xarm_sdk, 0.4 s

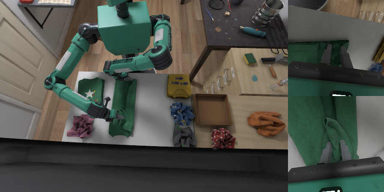R 620 -118 30, 10 55 -83, 14 82 56, 22. L 332 -28 28, 4 52 -85, 18 84 52, 22. Base. Camera 857 22 970, -37 4 -93, 14 99 -1
right.set_servo_cartesian([620.4, -117.7, 30.5, 145.9, 0.0, 170.1])
right.set_gripper_position(173)
left.set_servo_cartesian([332.1, -28.2, 28.0, 148.6, -3.6, 170.1])
left.set_gripper_position(170)
base.move(0.0, 0.0, 0.0)

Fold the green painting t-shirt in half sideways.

right.set_servo_cartesian([615.3, -143.3, 68.2, 145.9, 0.0, 170.1])
left.set_servo_cartesian([329.9, -52.0, 67.4, 148.7, -3.5, 170.0])
base.move(0.0, 0.1, 0.0)
